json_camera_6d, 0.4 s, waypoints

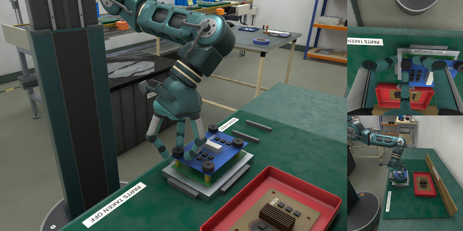R 9 72 616, 0 89 46, 93 -17 33, 38, tips 0 -28 152, 24 14 152, -22 13 152. Base. Camera 428, 0 -89 -46
{"arm": {"position": [0.009, 0.072, 0.616], "rotation": [-0.370, -0.423, 0.827, 0.929, -0.168, 0.329], "gripper": 0.038, "thumb": [0.000, -0.028, 0.152], "index": [0.024, 0.014, 0.152], "middle": [-0.022, 0.013, 0.152]}, "base": [0.000, 0.000, 0.000]}

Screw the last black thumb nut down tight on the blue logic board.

{"arm": {"position": [0.010, 0.065, 0.613], "rotation": [-0.377, -0.422, 0.825, 0.926, -0.172, 0.336], "gripper": 0.051, "thumb": [0.000, -0.036, 0.152], "index": [0.031, 0.017, 0.152], "middle": [-0.031, 0.018, 0.152]}, "base": [0.000, 0.000, -0.001]}
